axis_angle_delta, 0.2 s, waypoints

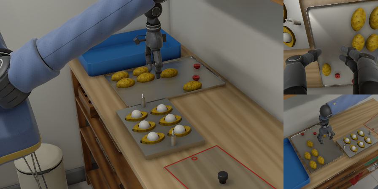R 718 -45 109, -1 0 -100, 29 96 0, 55, tips 0 -40 177, 15 38 178, -15 38 178. Base. Camera -161 -1623 958, 40 79 -47, 87 -48 -6

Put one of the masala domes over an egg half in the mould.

position: 4.0 3.4 -0.9; rotation: -0.01 -0.18 0.98 3.6; gripper: 5.6; thumb: 0.0 0.0 0.0; index: 0.0 0.0 0.0; middle: 0.0 0.0 0.0
base: 0.0 0.0 0.0
